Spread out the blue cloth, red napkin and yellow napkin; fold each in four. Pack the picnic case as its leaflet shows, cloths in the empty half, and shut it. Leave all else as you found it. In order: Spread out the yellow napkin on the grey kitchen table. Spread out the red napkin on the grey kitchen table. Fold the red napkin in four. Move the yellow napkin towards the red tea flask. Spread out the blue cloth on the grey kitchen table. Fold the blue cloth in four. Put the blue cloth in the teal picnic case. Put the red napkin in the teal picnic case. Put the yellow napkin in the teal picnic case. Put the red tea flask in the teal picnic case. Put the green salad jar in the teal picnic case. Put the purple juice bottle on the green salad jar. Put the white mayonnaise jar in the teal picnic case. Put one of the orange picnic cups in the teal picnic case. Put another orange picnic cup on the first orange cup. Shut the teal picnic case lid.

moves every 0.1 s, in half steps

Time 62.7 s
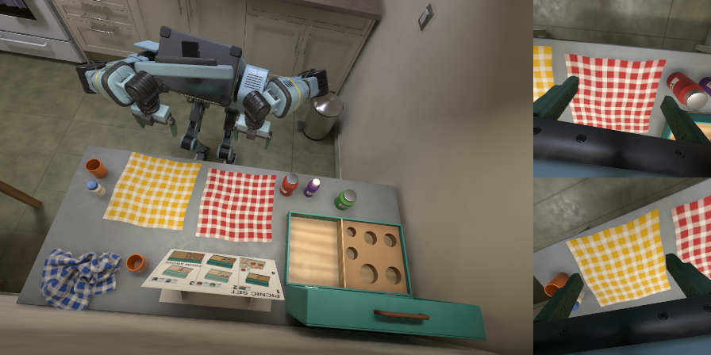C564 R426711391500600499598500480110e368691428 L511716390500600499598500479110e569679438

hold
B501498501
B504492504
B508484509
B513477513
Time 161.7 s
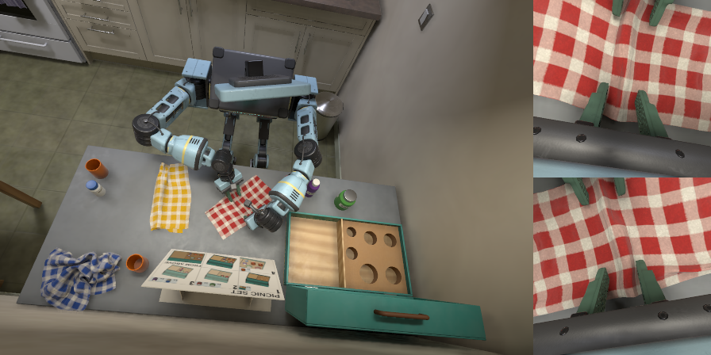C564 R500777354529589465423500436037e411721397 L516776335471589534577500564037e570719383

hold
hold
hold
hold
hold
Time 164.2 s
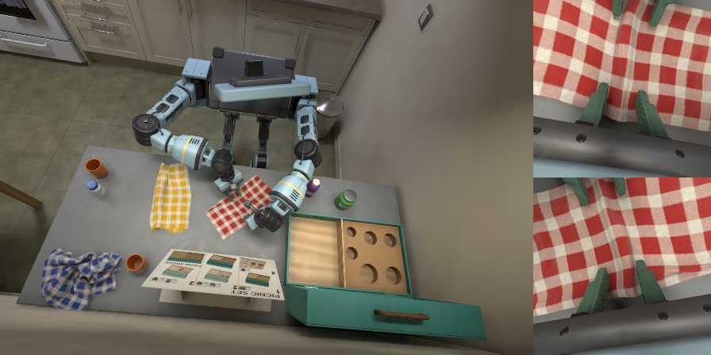C564 R500777354529589465423500436037e411721397 L516776335471589534577500564037e570719383

hold
hold
R500504498500500500494 L500506502502502500494
hold
hold
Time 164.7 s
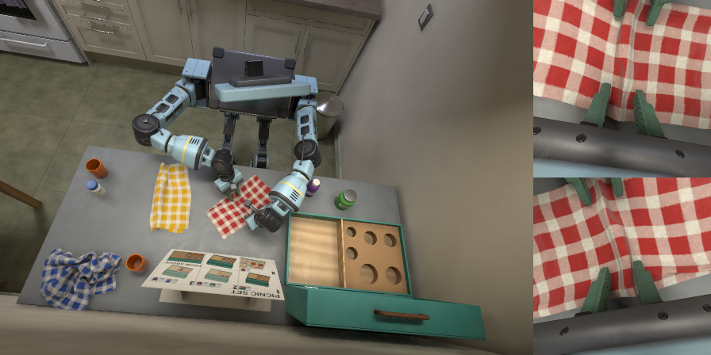C564 R500777354530589465423500436031e411721397 L516776335470589535577500564031e569719383

L500506500500500498500
hold
hold
hold
hold
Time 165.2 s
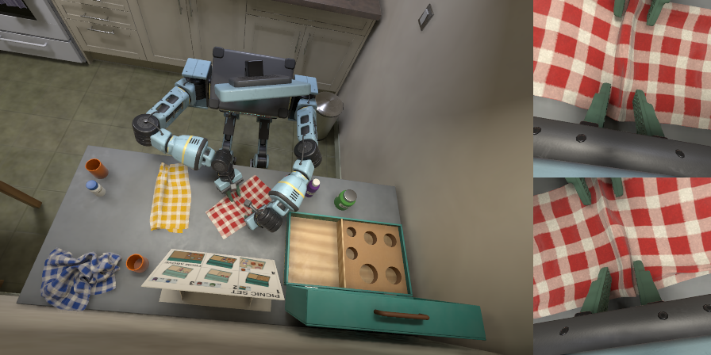C564 R500777354529589465423500436031e411721397 L516776335471589535577501564031e569719383

hold
hold
hold
hold
hold
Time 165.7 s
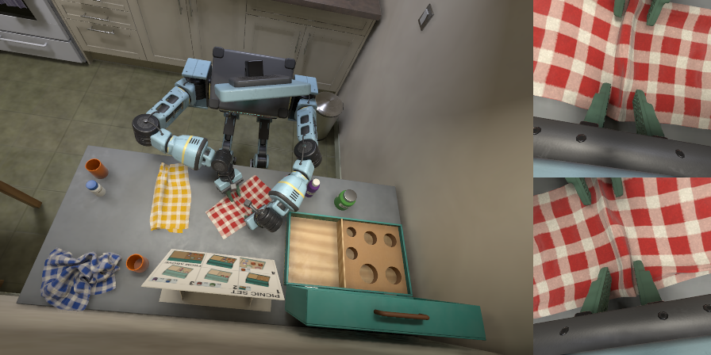C564 R500777354530589465423500436031e411721397 L516776335471589535577500564031e569719383

hold
hold
hold
hold
hold
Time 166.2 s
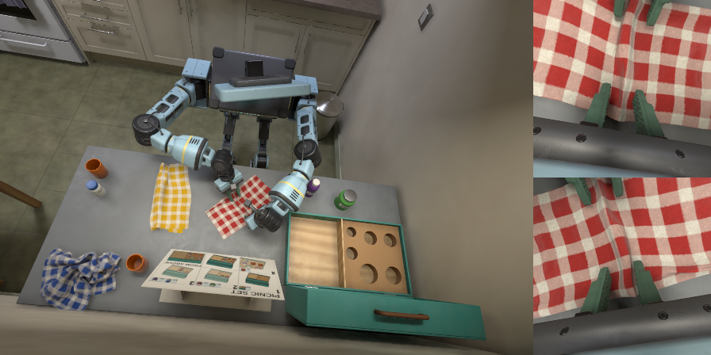C564 R500777354530589465423500436031e411721397 L516776335471589535577500564031e569719383

hold
hold
hold
hold
hold
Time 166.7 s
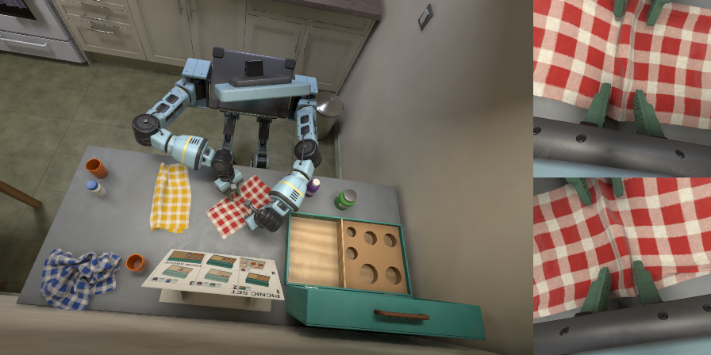C564 R500777354530589465423500436031e411721397 L516776335471589535577500564031e569719383

hold
hold
hold
hold
hold
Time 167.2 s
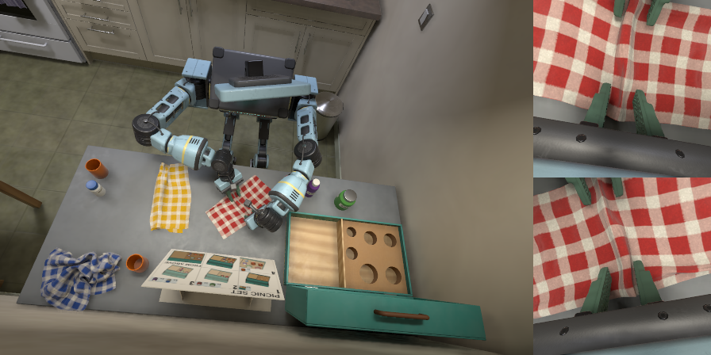C564 R500777354530589465423500436031e411721397 L516776335471589535577500564031e569719383

hold
hold
hold
hold
hold
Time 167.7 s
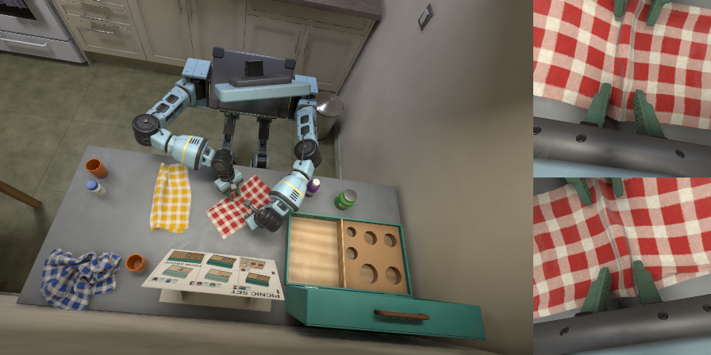C564 R500777354530589465423500436031e411721397 L516776335471589535577500564031e569719383

hold
hold
hold
hold
hold
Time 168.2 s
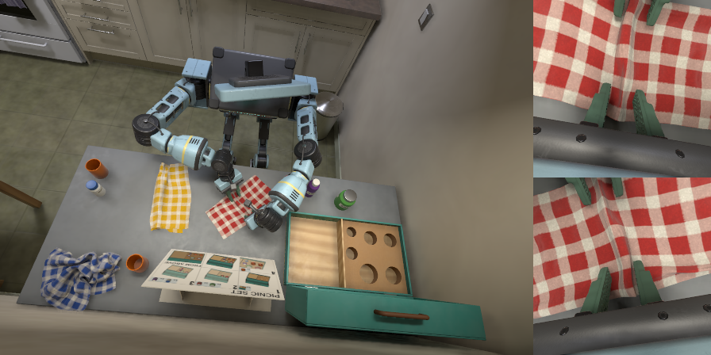C564 R500777354530589465423500436031e411721397 L516776335471589535577500564031e569719383

hold
hold
hold
hold
hold
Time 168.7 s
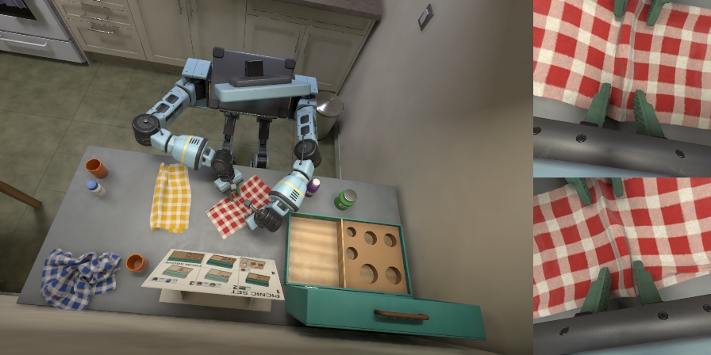C564 R500777354530589465423500436031e411721397 L516776335471589535577500564031e569719383

hold
hold
hold
hold
hold
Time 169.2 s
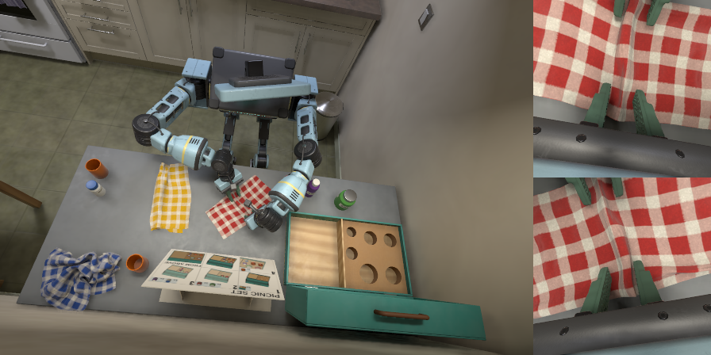C564 R500777354530589465423500436031e411721397 L516776335471589535577500564031e569719383

hold
hold
R500504500502500502494 L502506500502500500494
hold
R500504498500500500500 L500506502
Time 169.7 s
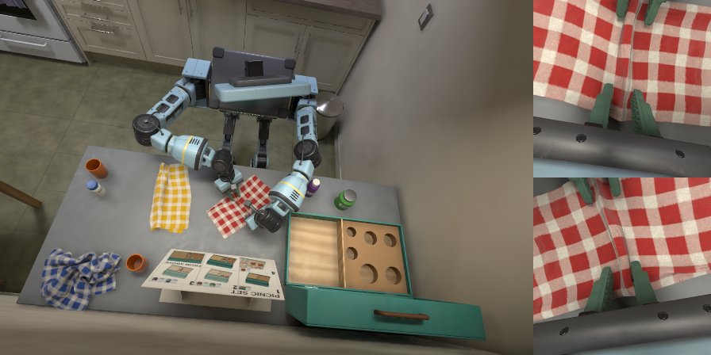C564 R500777354529589465423500436025e411721397 L516776335470589535577500564025e569719383

L500506502500500498500
hold
hold
hold
hold
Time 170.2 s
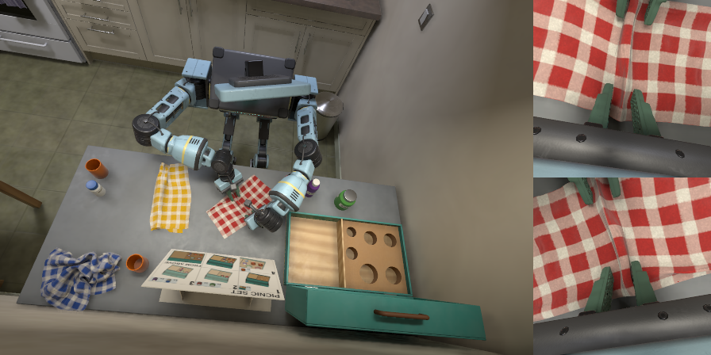C564 R500777354530589465423500436025e411721397 L516776335471589535577501564025e570719383

hold
hold
hold
hold
hold
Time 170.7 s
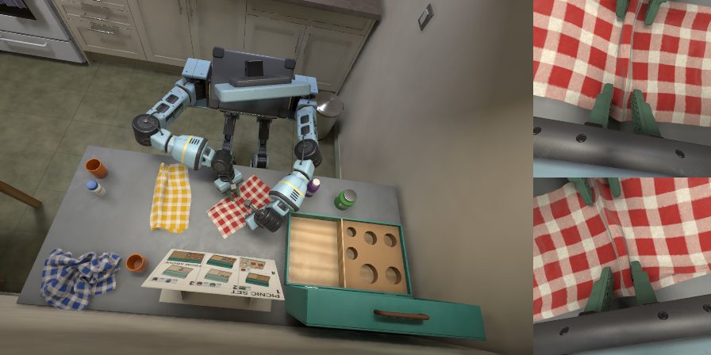C564 R500777354530589465423500436025e411721397 L516776335471589535577501564025e570719383

hold
hold
hold
hold
hold
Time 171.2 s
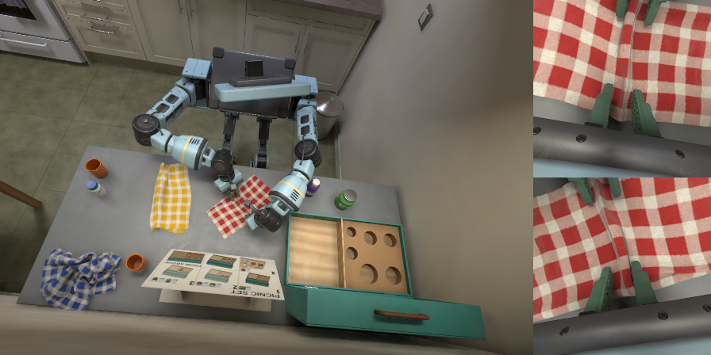C564 R500777354530589465423500436025e411721397 L516776335471589535577501564025e570719383

hold
hold
hold
hold
hold
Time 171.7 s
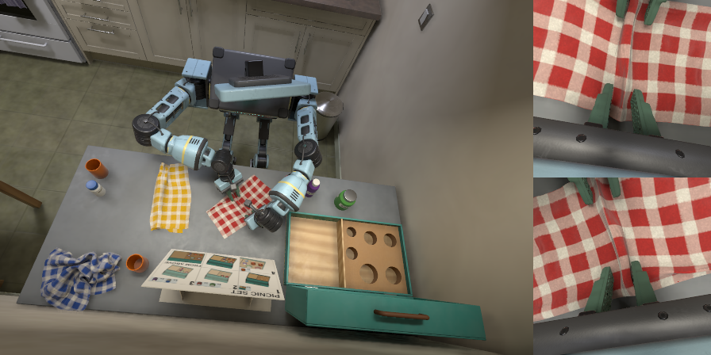C564 R500777354530589465423500436025e411721397 L516776335471589535577501564025e570719383

hold
hold
hold
hold
hold
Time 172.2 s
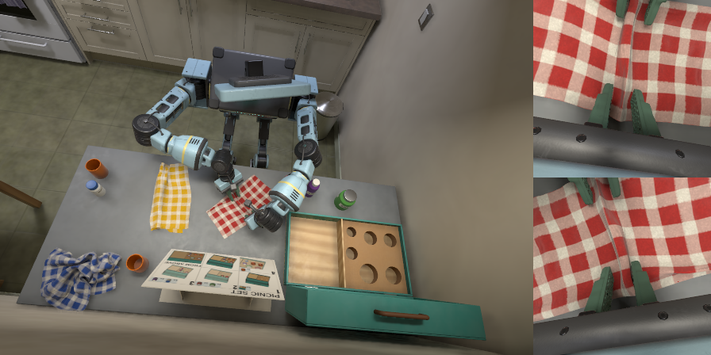C564 R500777354530589465423500436025e411721397 L516776335471589535577501564025e570719383

hold
hold
hold
hold
hold
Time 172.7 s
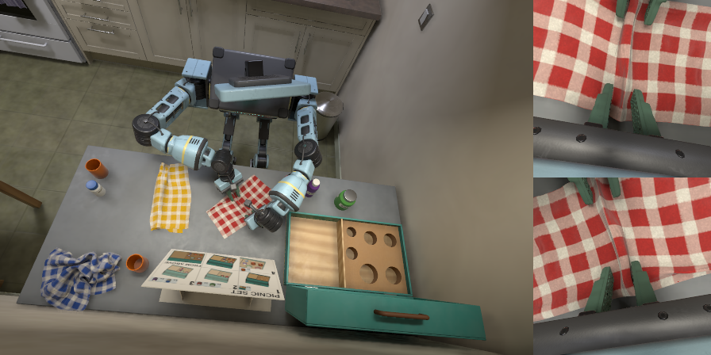C564 R500777354530589465423500436025e411721397 L516776335471589535577501564025e570719383

hold
hold
hold
hold
hold
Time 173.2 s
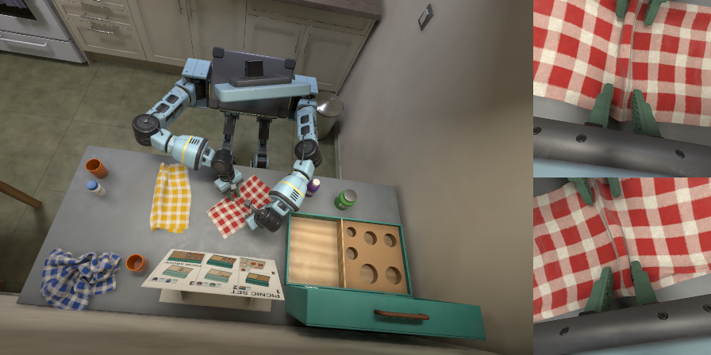C564 R500777354530589465423500436025e411721397 L516776335471589535577501564025e570719383

hold
hold
hold
hold
hold
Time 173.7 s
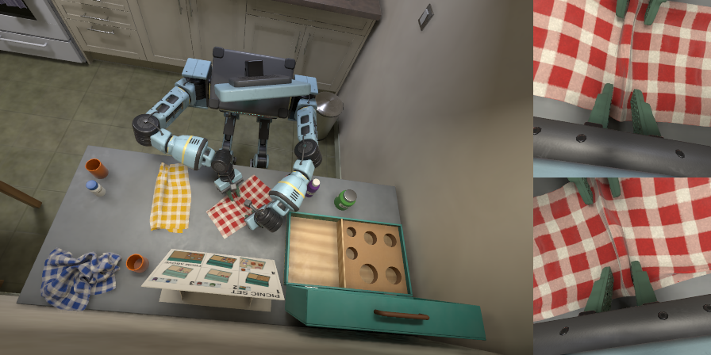C564 R500777354530589465423500436025e411721397 L516776335471589535577501564025e570719383

hold
hold
hold
hold
hold
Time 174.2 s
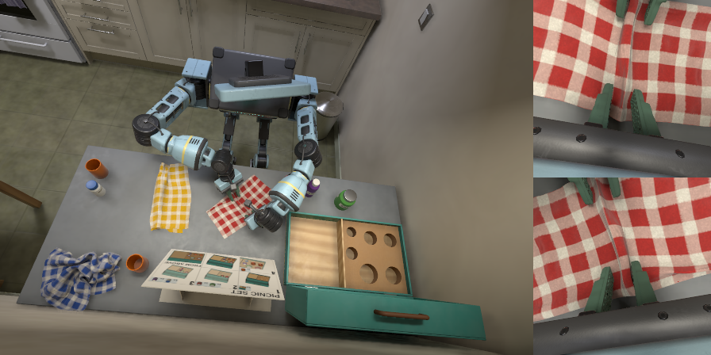C564 R500777354530589465423500436025e411721397 L516776335471589535577501564025e570719383

hold
hold
R500504500500500502494 L500506500502500500494
hold
hold
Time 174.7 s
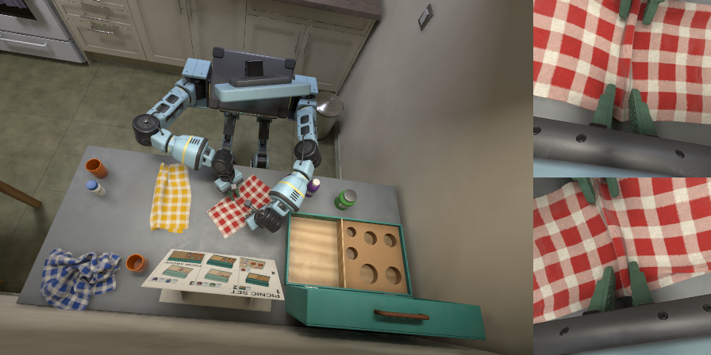C564 R500777354529589465423500436019e411721397 L516776335470589535577500564019e569719383

R498504498500500500497 L500506502500500498500
hold
hold
hold
R500504498500500500496 L500506500502500500493
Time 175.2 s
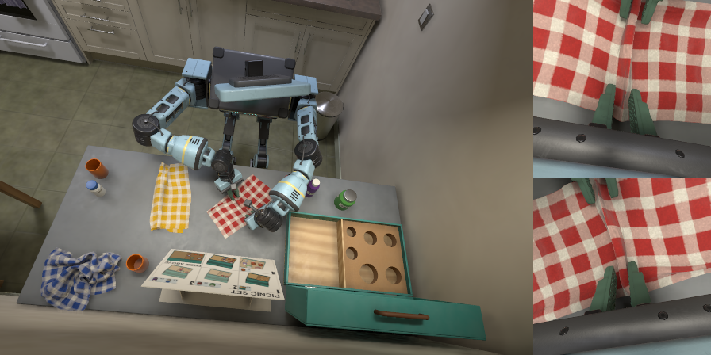C564 R500777354529589465423500436013e411721397 L516776335470589535577501564019e570719383

hold
hold
L500506502500502498500
R500504500502502502493 L500506502500502498494
R500504500502502500493 L500506500500500498494
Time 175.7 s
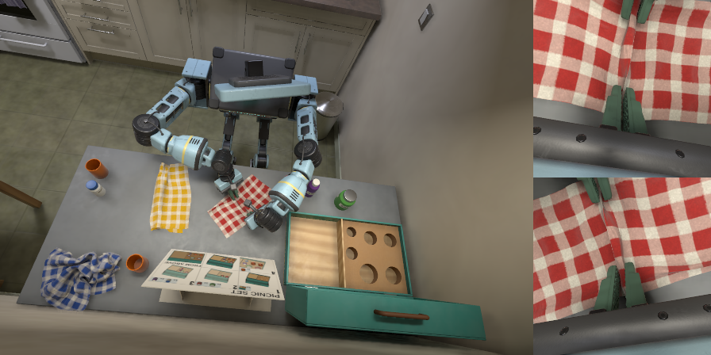C564 R500777354529589465423500436010e411721397 L516776335471589535577500564005e570719383

R500504500500500500495
R500504500500500500495 L500506500
R500506500500500500495
hold
hold
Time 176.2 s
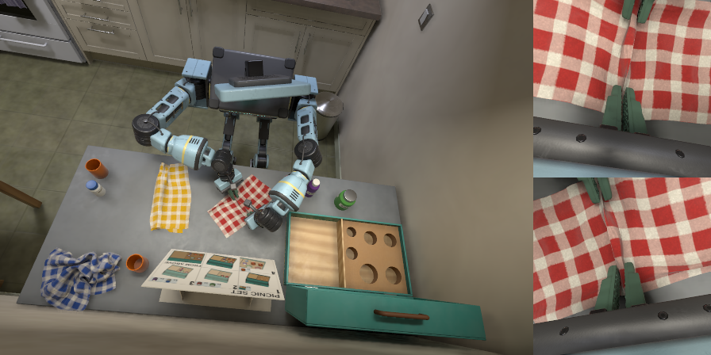C564 R500777354529589464423500436009e411721397 L516776335471589535577500564005e570719383

R500506500502500502500
hold
hold
hold
hold
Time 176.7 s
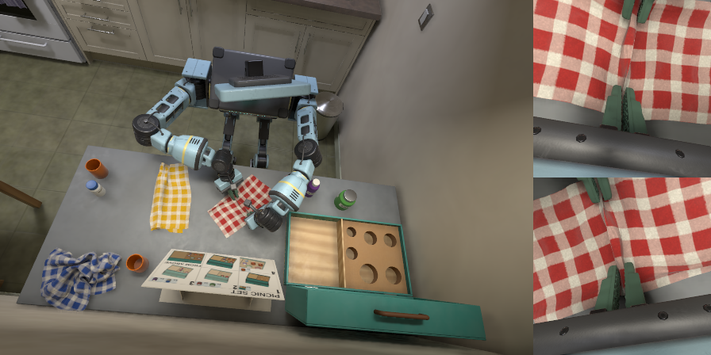C564 R500777354529589465423500436009e411721397 L516776335471589535577500564005e570719383

hold
hold
hold
hold
hold
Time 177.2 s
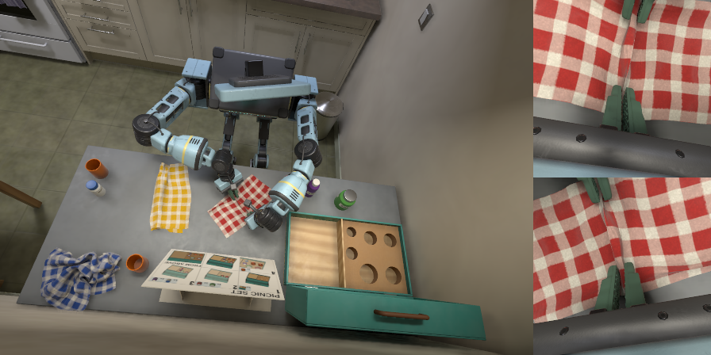C564 R500777354529589465423500436009e411721397 L516776335471589535577500564005e570719383

hold
hold
hold
hold
hold
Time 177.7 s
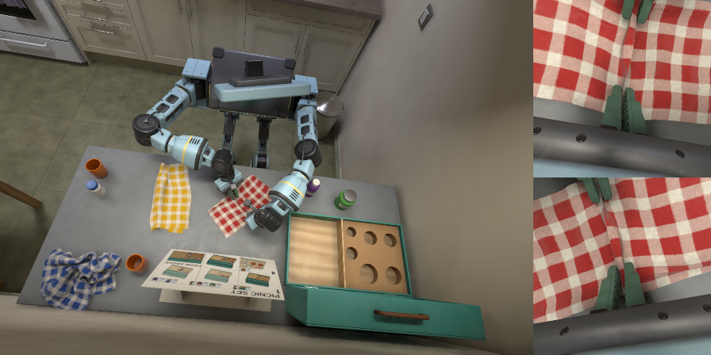C564 R500777354529589465423500436009e411721397 L516776335471589535577500564005e570719383

hold
hold
hold
hold
hold
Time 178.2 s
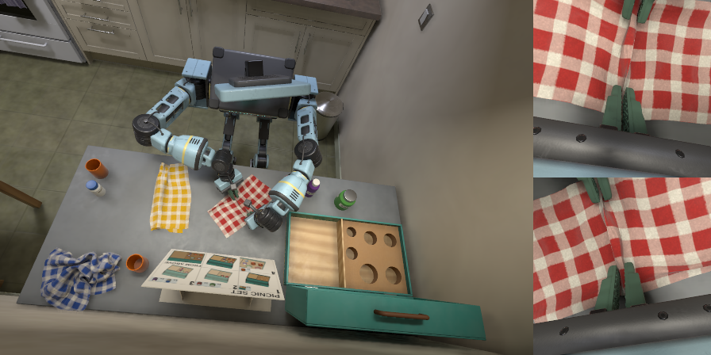C564 R500777354529589465423500436009e411721397 L516776335471589535577500564005e570719383

hold
hold
hold
hold
hold
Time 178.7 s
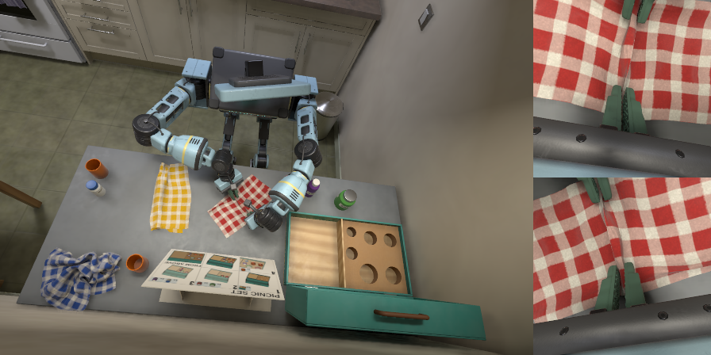C564 R500777354529589465423500436009e411721397 L516776335471589535577500564005e570719383

hold
hold
hold
hold
hold
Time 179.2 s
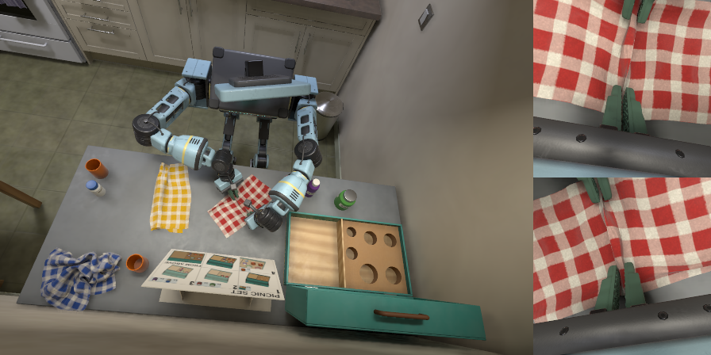C564 R500777354529589465423500436009e411721397 L516776335471589535577500564005e570719383

hold
hold
hold
hold
hold
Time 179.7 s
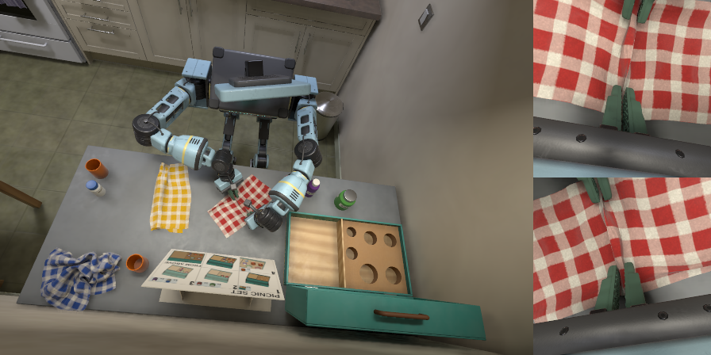C564 R500777354529589465423500436009e411721397 L516776335471589535577500564005e570719383

hold
hold
hold
hold
hold
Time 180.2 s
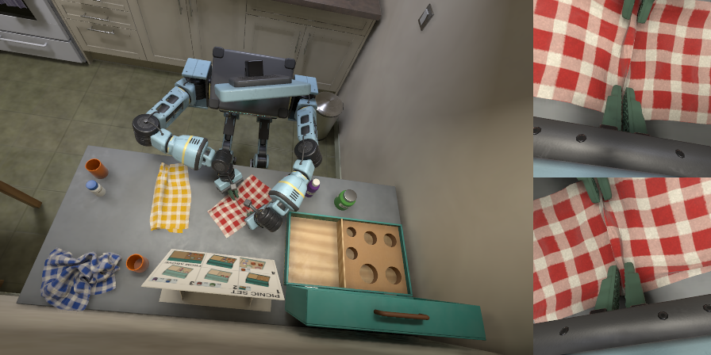C564 R500777354529589465423500436009e411721397 L516776335471589535577500564005e570719383

hold
hold
hold
hold
hold
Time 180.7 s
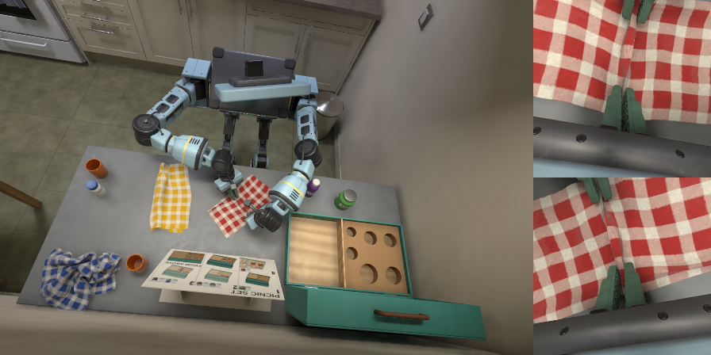C564 R500777354529589465423500436009e411721397 L516776335471589535577500564005e570719383

hold
hold
hold
hold
R500494500 L500496500500500502500
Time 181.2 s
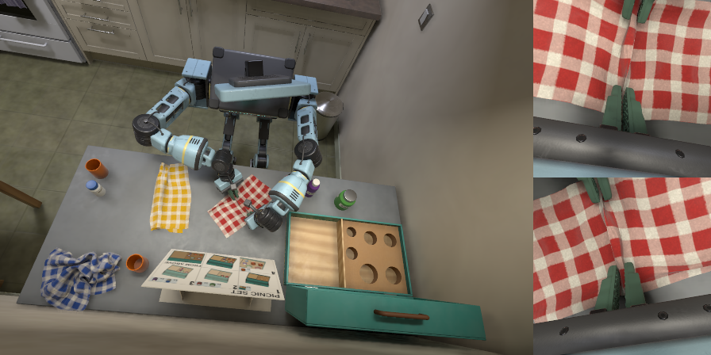C564 R500777354529589465423500436008e411721397 L516776335471589535577500564004e570719383

R500482500498500502500 L500482500498500502500
R500462500497500505500 L500460498496500503495
R500444500495500507500 L500444500495500505500
R500436500495500507500 L500436500495500507500
R502436500495500507500e509458506 L500436500495500507500
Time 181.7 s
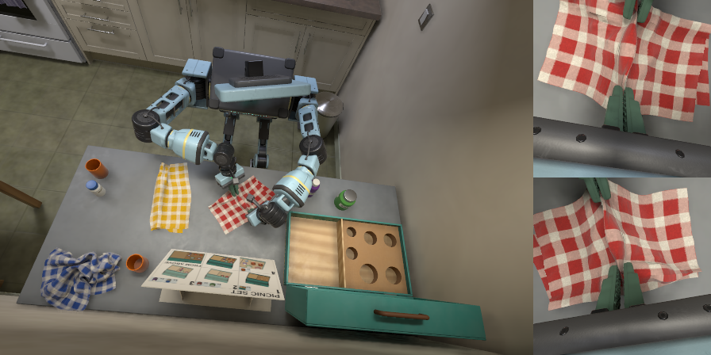C564 R500764354525589461423494436007e412715397 L516763335467589532577506564002e573713384

R500436500495500507500e508456509 L500438498495500507500
R500434500493500507500e514458508 L500436498494500509500
R500436500492500510500e514456510 L500436500492500510500
R500436500492500512500 L500436500490500510500
R500436500492500512500 L500436500490500512500
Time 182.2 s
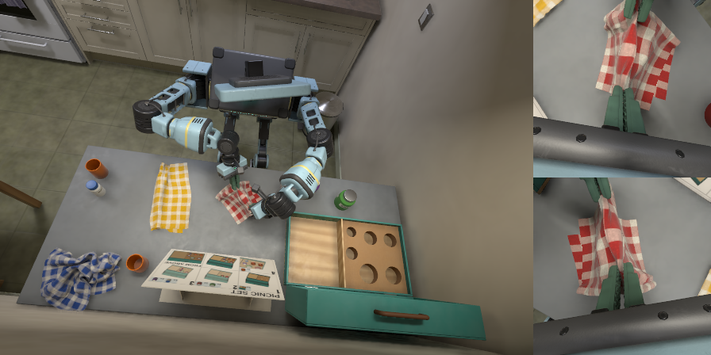C564 R500747354517588456424483437007e416703400 L516746335459588525576517563002e578704387

R500440500492500510500 L500440498492500512500e515470515
R500454500493500507500 L500454498493500507500
R500470500495500505500e508492500 L500470500497500505500
R500484500 L500484500498500502500
hold
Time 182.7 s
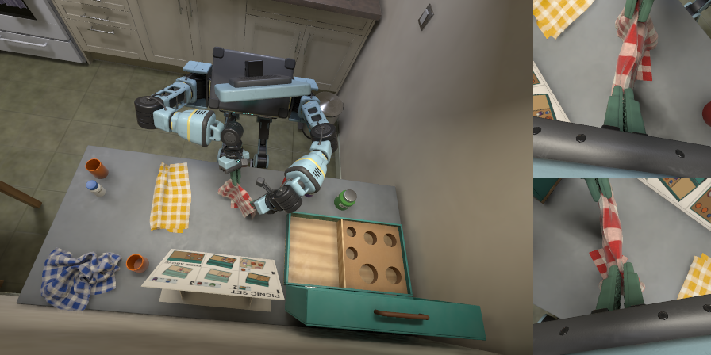C564 R500738354513586451425476438007e419698401 L516737335455587521575524562002e580699389

hold
hold
hold
hold
hold
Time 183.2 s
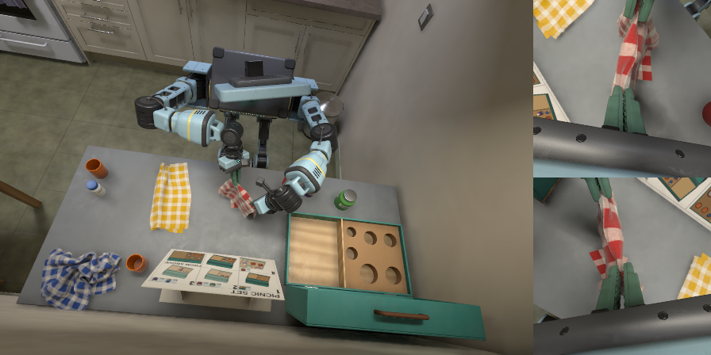C564 R500738354513586451425476438007e419698401 L516737335455587521575524562002e580699389

hold
hold
hold
hold
hold
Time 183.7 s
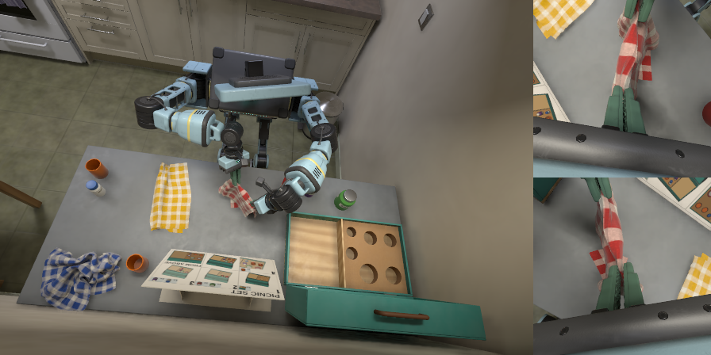C564 R500738354513586451425476438007e419698401 L516737335455587521575524562002e580699389

hold
hold
hold
hold
hold
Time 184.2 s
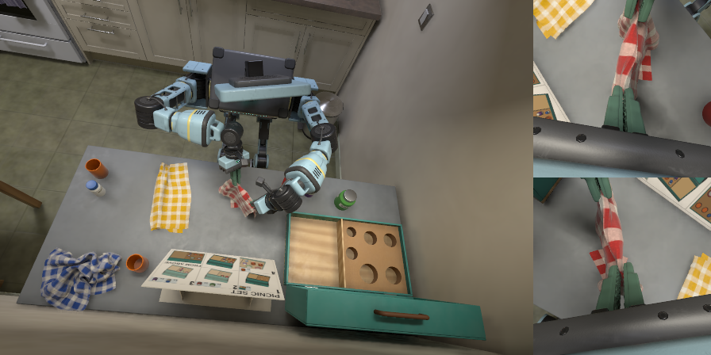C564 R500738354513586451425476438007e419698401 L516737335455587521575524562002e580699389

hold
hold
hold
hold
R495506497498500502500 L495506497498500502500
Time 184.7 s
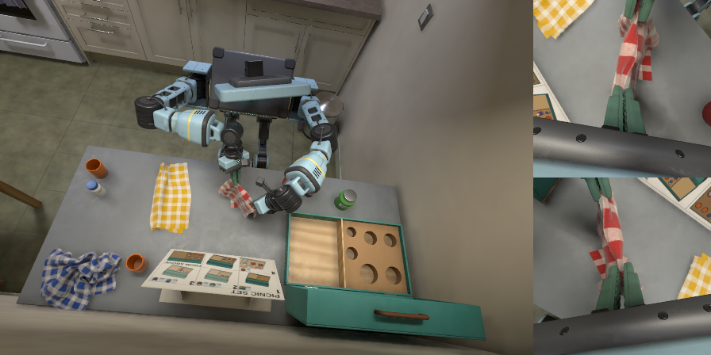C564 R500738354513586451425476438007e419698401 L516737335455587521575524562002e580699389

R489514494 L489514494
R480528490497500505500 L482528489497500505500
R473536485495500505500 L473536487495500505500
R469542486497500505500 L469542486495500505500
R467544488497500505500 L467544488495500505500
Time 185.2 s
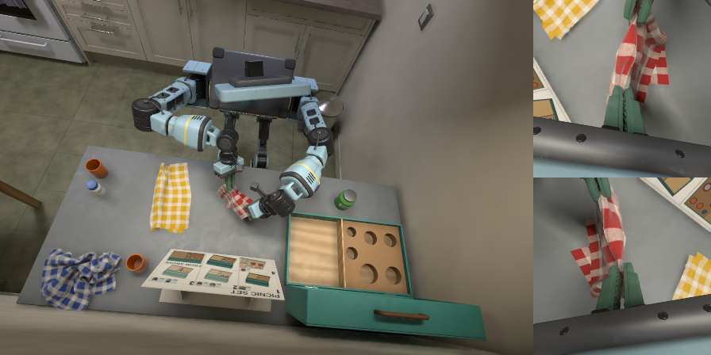C564 R494746351509585449426471439006e415702401 L510745332451585518574529561002e578703387

R468544490497500505500 L468546490497500505500
R468544490497500505500 L468544490497500505500
R468544492496500503500 L468544490497500505500
R468546492496500503500 L468544492497500505500
R468546492497500505500 L468544492496500503500
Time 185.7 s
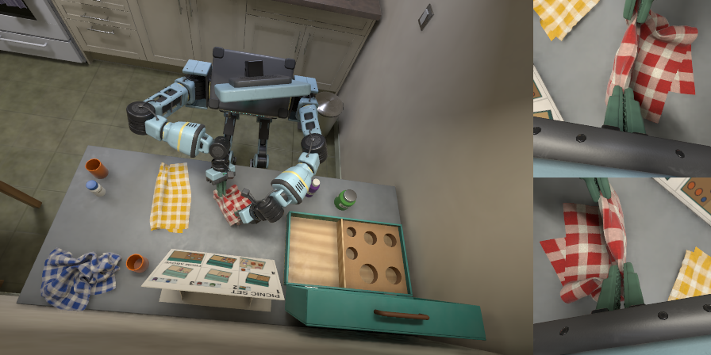C564 R485758349506584446427466440006e409708401 L501757329448584516573534560002e574711384

R468544492497500505500e479516506 L468544492494500503500
R468542492 L468544492
R470540491498500502500 L470542493497500505500
R477532494498500502500 L478532494
R485520497498500502500 L487520496
